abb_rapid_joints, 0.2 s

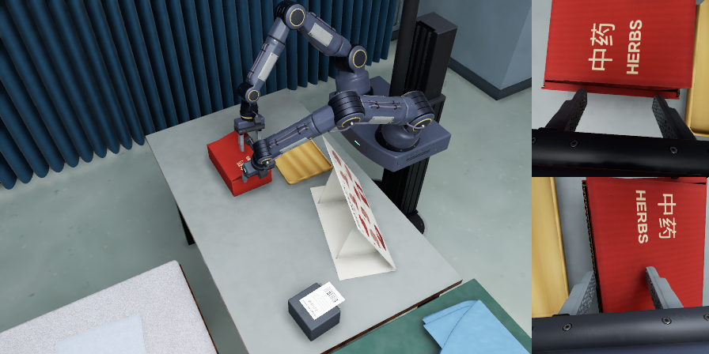R joints -10 47 -10 90 -2 34 -87, 555 -130 891, 16 21 -97, 99 1 17, 60. L joints -5 65 8 67 -2 47 -80, 595 0 865, 1 -44 -90, -100 -1 0, 79. Torso joints 541. Base. Camera 1046 1159 2132, -27 -64 -72, -89 44 -6
T_ROB_R: MoveAbsJ [-10.3,46.9,-9.9,90.4,-2.4,34.4,-87.1], vmax, fine, tool0;
T_ROB_R: g_MoveTo 60.2;
T_ROB_L: MoveAbsJ [-5.3,64.7,7.8,66.9,-1.6,47.3,-79.9], vmax, fine, tool0;
T_ROB_L: g_MoveTo 79.2;
Set_torso [541.3];
Set_base [0.0,0.0,0.0];

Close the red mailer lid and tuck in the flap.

T_ROB_R: MoveAbsJ [-9.0,51.2,-9.3,82.7,-1.5,47.1,-86.3], vmax, fine, tool0;
T_ROB_R: g_MoveTo 60.0;
T_ROB_L: MoveAbsJ [-5.7,65.3,7.2,67.1,-2.1,46.8,-79.7], vmax, fine, tool0;
T_ROB_L: g_MoveTo 79.7;
Set_base [-0.1,0.2,0.0];
